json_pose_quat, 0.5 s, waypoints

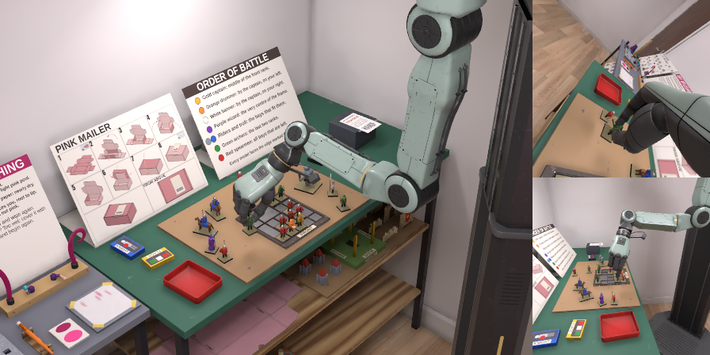R 498 -174 114, 20 -12 -97, 77 63 8, 0, tips 20 41 148, 22 69 150, 8 53 79, -13 50 71. Base. Camera 287 1518 1370, 8 -83 -55, -100 -9 -1
{"arm": {"position": [0.498, -0.174, 0.114], "rotation": [0.116, 0.432, 0.894, -0.009], "gripper": 0.000, "thumb": [0.020, 0.041, 0.148], "index": [0.022, 0.069, 0.150], "middle": [0.008, 0.053, 0.079], "ring": [-0.013, 0.050, 0.071]}, "base": [0.000, 0.000, 0.000]}

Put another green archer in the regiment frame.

{"arm": {"position": [0.494, -0.281, 0.078], "rotation": [0.111, 0.372, 0.922, -0.006], "thumb": [0.020, 0.049, 0.146], "index": [0.023, 0.061, 0.147], "middle": [0.008, 0.054, 0.076], "ring": [-0.013, 0.050, 0.069]}}
